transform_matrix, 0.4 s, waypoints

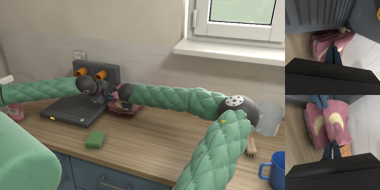R 917 170 90, 72 31 -63, 66 1 75, 7. L 913 286 92, 74 -17 -65, 66 1 75, 3. Camera -114 -372 744, 80 37 -47, 41 -91 -2
right matrix: -0.234 0.658 0.716 0.917 0.952 0.005 0.306 0.170 0.198 0.753 -0.628 0.090; gripper: 0.007
left matrix: 0.126 0.658 0.743 0.913 0.985 0.005 -0.171 0.286 -0.117 0.753 -0.647 0.092; gripper: 0.003

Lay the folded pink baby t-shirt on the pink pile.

right matrix: -0.234 0.658 0.715 0.909 0.952 0.006 0.307 0.170 0.198 0.753 -0.628 0.084
left matrix: 0.126 0.658 0.742 0.904 0.985 0.005 -0.172 0.286 -0.117 0.753 -0.648 0.086; gripper: 0.000
